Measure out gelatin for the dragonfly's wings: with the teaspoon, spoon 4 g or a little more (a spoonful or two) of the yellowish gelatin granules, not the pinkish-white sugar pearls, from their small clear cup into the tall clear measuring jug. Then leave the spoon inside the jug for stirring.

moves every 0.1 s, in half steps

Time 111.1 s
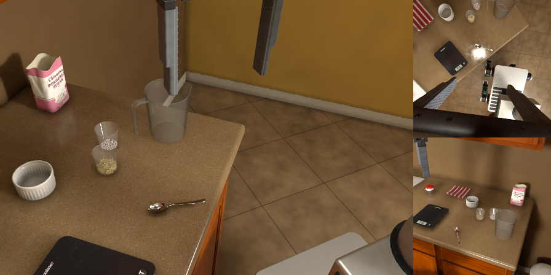C541 R508577366500600500590500543128e594518347

R500500500500500500460
R492510507
R481526519503500501500
R463552536507502503500
R446576551509502504500
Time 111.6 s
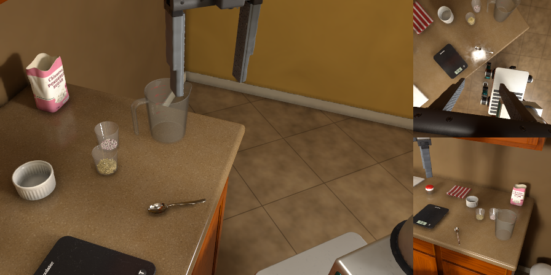C541 R505582369499600502591500543088e592519348

R434590561510502505500
R428598566512502504500
R426600568513502506500
R426600568513502506500
R426600568511502507500
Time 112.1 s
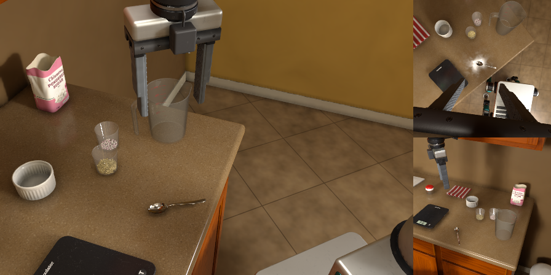C541 R490603383496599510591499541088e579523355

R424600569511502507500
R424600569514502508500
R426600568514502508500
R426600568513502506500
R427600569513502506500
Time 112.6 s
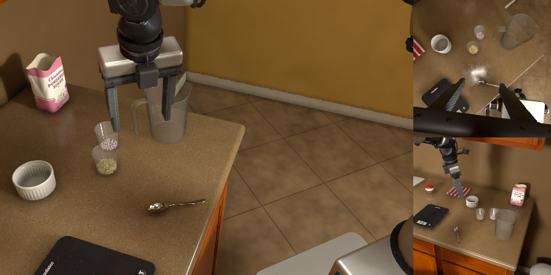C541 R474624398492598519592500540088e564531363

R427600569513502506500
R426600568513502506500
R426600570513502506500
R424600569513502506500
R424600569514502508500
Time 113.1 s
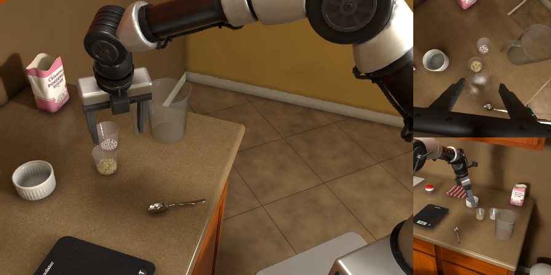C541 R460643411490596527592499538088e547546369

R426598568514502508500
R435588562513502506500
R445572552510502505500
R462548534
R478524518
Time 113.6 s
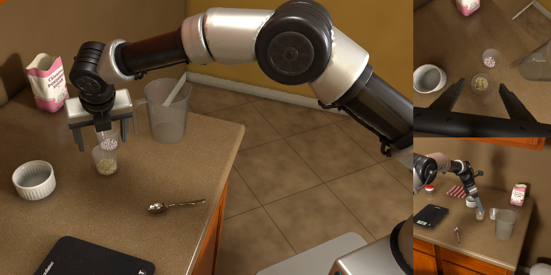C541 R447661423487593534593500537088e535564372

hold
hold
hold
R501512502
R502524503
R502538503
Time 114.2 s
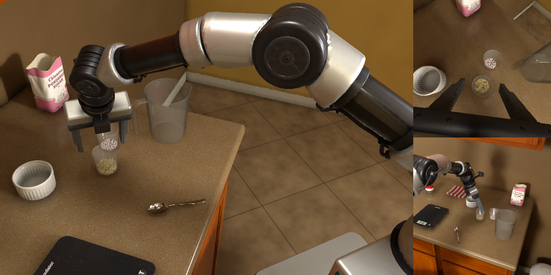C541 R446662423486593535593500537088e534566373

R502544503
R502542503
R501538502
R500530500
R500522500
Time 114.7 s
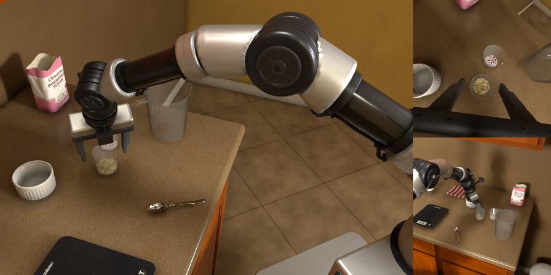C541 R446671424486593535593500537088e532570373

R500512500
hold
hold
hold
R500500500500500500471
